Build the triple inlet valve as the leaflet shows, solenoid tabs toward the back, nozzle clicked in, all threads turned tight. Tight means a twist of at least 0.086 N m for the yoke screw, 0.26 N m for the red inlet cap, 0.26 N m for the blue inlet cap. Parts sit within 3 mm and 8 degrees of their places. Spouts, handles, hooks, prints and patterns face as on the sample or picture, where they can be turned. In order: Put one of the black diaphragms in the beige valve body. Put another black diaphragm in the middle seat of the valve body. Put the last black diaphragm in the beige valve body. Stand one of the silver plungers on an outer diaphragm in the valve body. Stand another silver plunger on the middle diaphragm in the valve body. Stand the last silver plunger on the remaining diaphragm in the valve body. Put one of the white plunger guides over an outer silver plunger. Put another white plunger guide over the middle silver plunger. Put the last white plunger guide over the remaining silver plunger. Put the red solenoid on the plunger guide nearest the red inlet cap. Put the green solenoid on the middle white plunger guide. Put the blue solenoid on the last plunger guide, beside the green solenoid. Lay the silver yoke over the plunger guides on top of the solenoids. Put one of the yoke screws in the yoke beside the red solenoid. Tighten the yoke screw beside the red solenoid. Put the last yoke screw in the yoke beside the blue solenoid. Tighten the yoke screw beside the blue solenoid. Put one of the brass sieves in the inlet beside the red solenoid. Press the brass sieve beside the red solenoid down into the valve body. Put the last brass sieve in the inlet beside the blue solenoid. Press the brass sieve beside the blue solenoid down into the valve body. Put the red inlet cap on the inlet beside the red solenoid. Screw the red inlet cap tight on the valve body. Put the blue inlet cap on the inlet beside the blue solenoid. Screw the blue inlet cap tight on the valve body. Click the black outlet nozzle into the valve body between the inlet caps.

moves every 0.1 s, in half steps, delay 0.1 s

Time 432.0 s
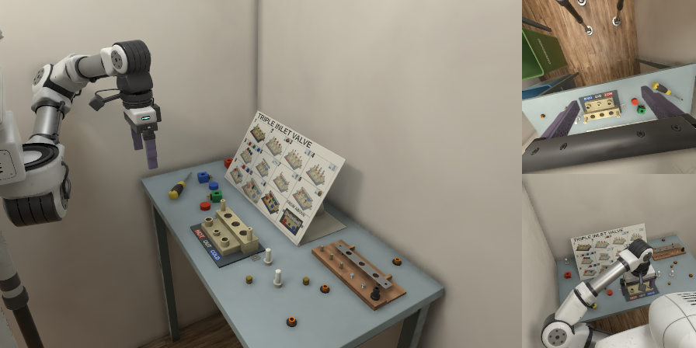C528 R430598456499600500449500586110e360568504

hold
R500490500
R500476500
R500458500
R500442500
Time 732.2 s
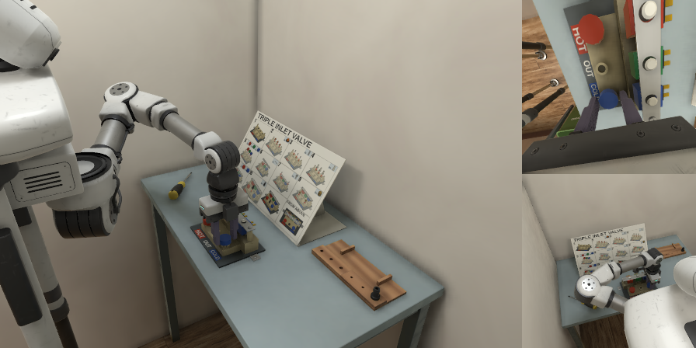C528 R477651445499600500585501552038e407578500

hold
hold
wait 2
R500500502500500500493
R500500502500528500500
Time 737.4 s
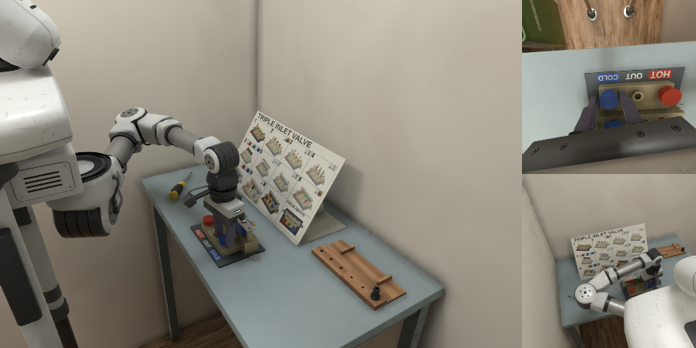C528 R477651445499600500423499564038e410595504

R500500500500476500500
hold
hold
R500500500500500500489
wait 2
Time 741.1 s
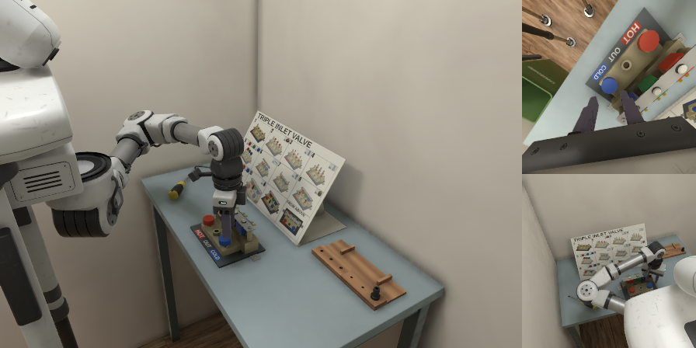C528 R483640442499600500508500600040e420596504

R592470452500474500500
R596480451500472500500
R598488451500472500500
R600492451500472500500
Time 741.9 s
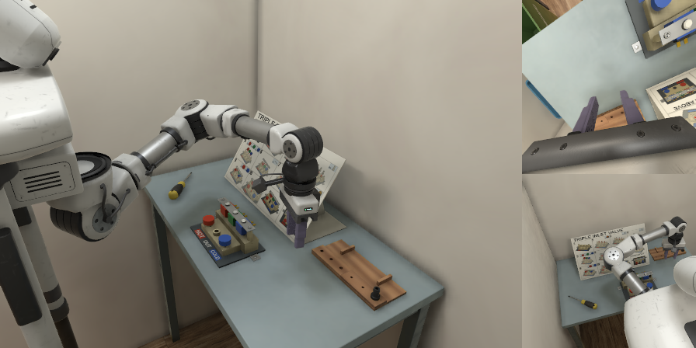C528 R522634423499600500470500595040e457586488

R600506451500472498500
R600508451500472500500
R600512451500472500500
R596518453500472498500
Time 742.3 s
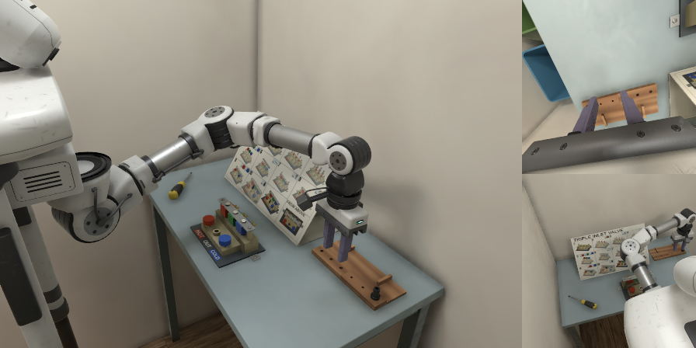C528 R546635411498600500449499586040e478585468

R587528459500474498500
R576536465500478498500
R553544477500486498500
R528546489500492498500
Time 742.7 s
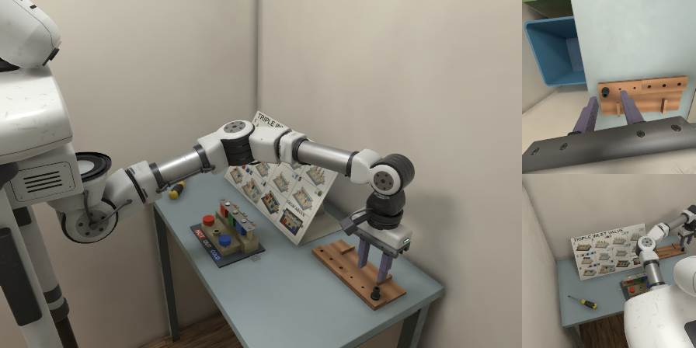C528 R560641403499600500437499577040e486588456

R513538498
R504526499
hold
R500504502
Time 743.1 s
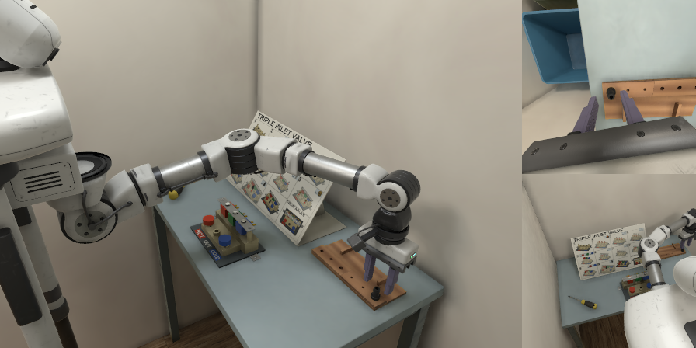C528 R563648402499600500435500576040e489592453

hold
hold
hold
R501514504500500500486
R503526507
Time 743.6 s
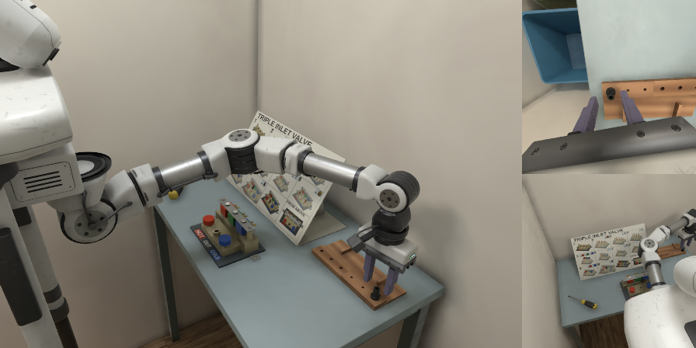C528 R563648403499600500435500576040e489593454

R503530507500498500500
R501526504
R500518502
R500512500
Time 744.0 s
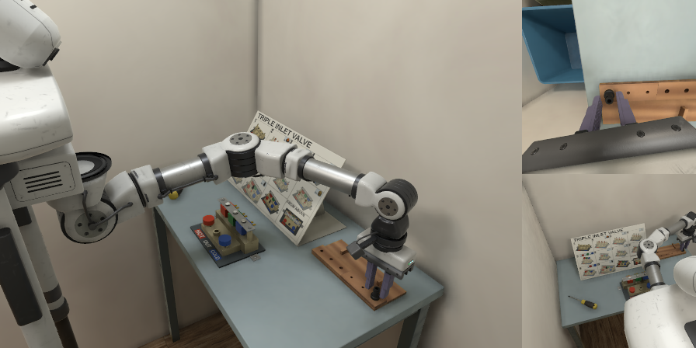C528 R563653404499600500434500575026e489595455

R500506500
hold
hold
R500500500500500500481
hold
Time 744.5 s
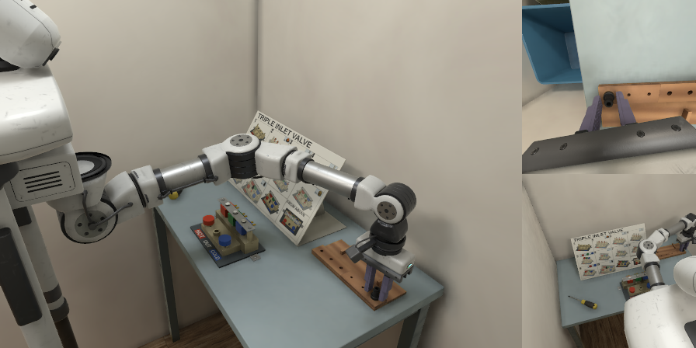C528 R563655404500600500434500575026e489596455

hold
hold
hold
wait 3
R500488500
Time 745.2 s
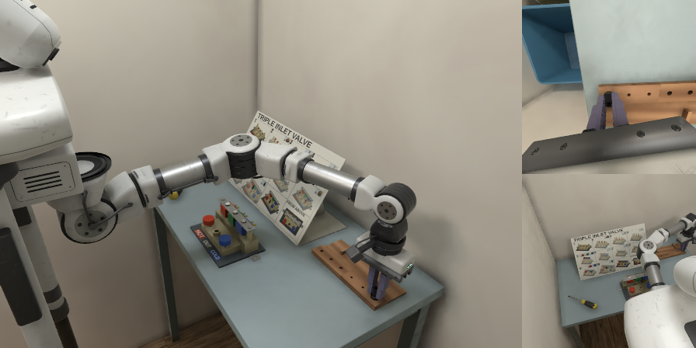C528 R563655404500600500434500575012e489596455

R498472502
R493448505
R484430509
R459424523
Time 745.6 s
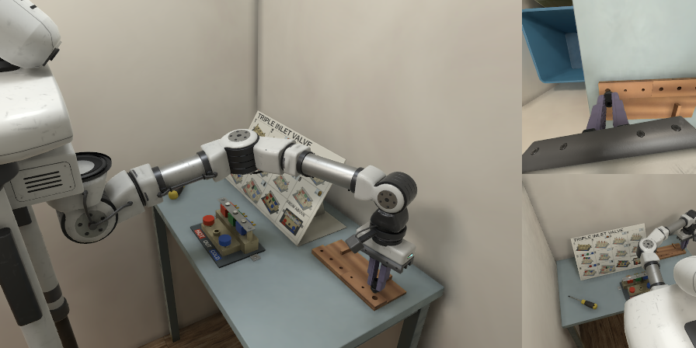C528 R562647405500600500434500575012e488593455

R434430537
R416446548
R407462552e431464575
R402476555
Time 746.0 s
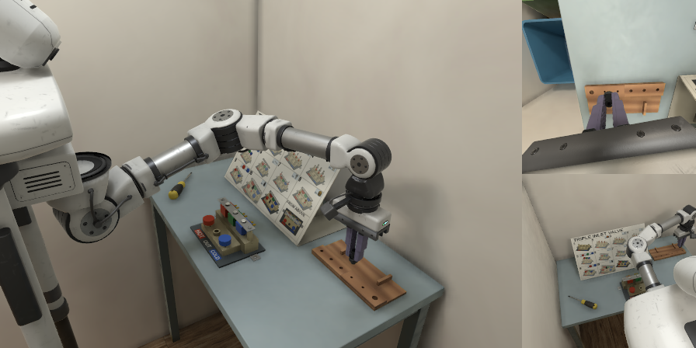C528 R548634413500600500434500575012e479585466

R400484555
R400490557
R400492557
R400496557502502502500
